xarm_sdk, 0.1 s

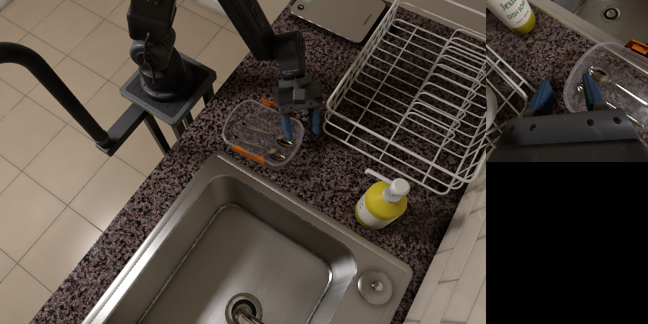R 378 34 59, 54 -51 -67, -69 -73 0, 50. Camera 509 -342 788, -25 30 -92, 83 56 -4
arm.set_servo_cartesian([378.0, 33.9, 59.3, 179.8, -47.9, -43.2])
arm.set_gripper_position(455)

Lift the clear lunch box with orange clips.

arm.set_servo_cartesian([378.0, 33.9, 59.5, 179.9, -47.8, -43.4])
arm.set_gripper_position(104)
